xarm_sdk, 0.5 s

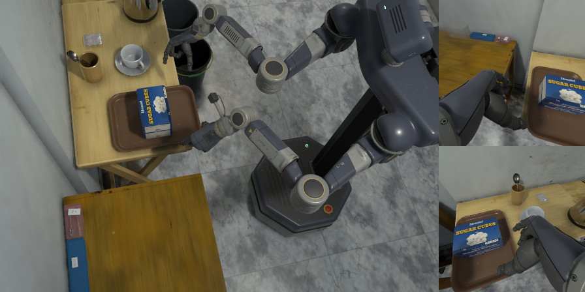R 622 -303 208, 19 52 -83, 81 -56 -17, 59, tips 15 -4 124, 15 98 125, 6 43 74, -10 40 66, -21 39 60. L 620 -11 207, 17 -52 -84, -84 -52 15, 59, tips 15 4 124, 15 -97 125, 6 -44 74, -10 -40 66, -21 -39 59. Camera 787 602 1487, -17 -39 -90, -97 22 9
right.set_servo_cartesian([621.5, -302.7, 208.3, -168.4, -31.6, 48.9])
right.set_gripper_position(522)
right.move_thumb(15.1, -3.5, 124.4)
right.move_index(15.1, 97.6, 125.5)
right.move_middle(6.1, 43.4, 74.3)
right.move_ring(-9.8, 40.4, 65.9)
right.move_little(-21.5, 39.1, 59.6)
left.set_servo_cartesian([619.6, -11.2, 206.7, 169.8, -31.9, -53.1])
left.set_gripper_position(525)
left.move_thumb(15.2, 3.8, 124.4)
left.move_index(15.4, -97.2, 125.3)
left.move_middle(6.4, -43.8, 74.0)
left.move_ring(-9.5, -40.1, 65.6)
left.move_little(-21.4, -39.2, 59.3)

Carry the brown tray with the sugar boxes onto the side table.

right.set_servo_cartesian([639.0, -334.7, 189.0, -171.2, -38.0, 63.3])
right.move_thumb(15.2, -3.4, 124.2)
right.move_index(15.3, 96.9, 125.4)
right.move_middle(6.1, 43.4, 74.5)
right.move_ring(-9.9, 40.5, 65.5)
right.move_little(-21.1, 39.3, 59.3)
left.set_servo_cartesian([638.5, -66.6, 189.0, 171.8, -37.9, -63.6])
left.set_gripper_position(528)
left.move_thumb(15.2, 4.6, 124.4)
left.move_index(15.5, -97.7, 125.0)
left.move_middle(6.5, -43.8, 74.1)
left.move_ring(-9.6, -40.2, 65.2)
left.move_little(-21.1, -39.3, 59.0)
